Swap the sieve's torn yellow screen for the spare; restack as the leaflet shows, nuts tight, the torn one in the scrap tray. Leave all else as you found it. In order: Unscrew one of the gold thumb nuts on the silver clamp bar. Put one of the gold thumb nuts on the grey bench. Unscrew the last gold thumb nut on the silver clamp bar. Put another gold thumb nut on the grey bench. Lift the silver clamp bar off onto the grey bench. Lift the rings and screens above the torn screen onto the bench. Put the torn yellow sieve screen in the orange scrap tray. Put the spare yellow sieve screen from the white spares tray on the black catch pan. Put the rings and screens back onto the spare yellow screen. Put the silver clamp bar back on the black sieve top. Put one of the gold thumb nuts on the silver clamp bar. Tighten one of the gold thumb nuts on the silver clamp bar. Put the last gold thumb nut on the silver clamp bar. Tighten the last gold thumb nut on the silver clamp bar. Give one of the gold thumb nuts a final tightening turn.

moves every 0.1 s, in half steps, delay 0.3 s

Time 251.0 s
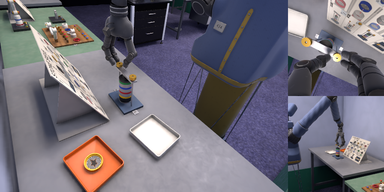C541 R486585404500600500410500543030t500473676i515525678m485525678e499439499

R502498500500446500500m500496500e454538522
R500498500500474500500t500504500i500496500m500496500e459536520
R502500500500494500500t500504500m500496500e474524510
Rt500499500i500496500m500496500e488512502
Ri500496500m500496500
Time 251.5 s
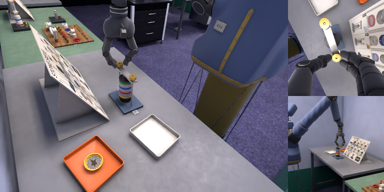C541 R485586404500600500403500475023t500476676i515521677m485521678e498440500

Rt500502500i500499500m500499500
Rt500510497i500495498m500494498
R504498499500510500500t500516495i500491497m500490496e483516504
R504498499500538500500t500518493i500488495m500487495e453548517
R502498498500566502500e445558520
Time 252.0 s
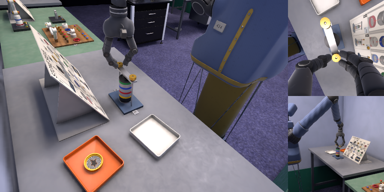C541 R485586404500600500403500474020t500476677i515518678m485519678e495442501

R502500498500584500500i500488495m500485494
R502500498502594500500
R502498498502598500500e480526501
R504500499502598500500
R504500499502598500500
